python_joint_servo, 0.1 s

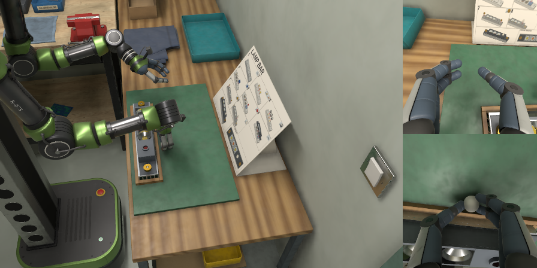R joints -9 8 88 40 -98 90, 495 -85 33, 0 0 -100, 24 -97 0, 16, tips 0 -16 144, 12 18 146, -12 17 146. L joints 10 -16 113 58 -68 45, 533 188 133, 82 -6 -58, -8 -100 0, 29, tips 0 24 145, 12 -23 146, -12 -23 147. Torso joints 702. Base. Camera 446 -962 1058, 14 65 -74, 98 -18 3
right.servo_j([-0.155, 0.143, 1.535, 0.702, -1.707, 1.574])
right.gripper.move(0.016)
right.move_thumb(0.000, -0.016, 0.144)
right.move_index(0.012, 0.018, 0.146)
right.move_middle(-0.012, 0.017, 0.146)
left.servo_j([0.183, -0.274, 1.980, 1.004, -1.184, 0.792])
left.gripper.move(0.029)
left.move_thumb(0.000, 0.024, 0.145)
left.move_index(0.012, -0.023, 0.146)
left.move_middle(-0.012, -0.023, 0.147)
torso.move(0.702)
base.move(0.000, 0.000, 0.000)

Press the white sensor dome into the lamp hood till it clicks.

right.servo_j([-0.153, 0.143, 1.597, 0.708, -1.753, 1.617])
right.gripper.move(0.001)
right.move_thumb(0.000, 0.000, 0.138)
right.move_index(0.012, 0.002, 0.140)
right.move_middle(-0.012, 0.003, 0.141)
left.move_thumb(0.000, 0.023, 0.145)
base.move(0.000, 0.000, 0.001)
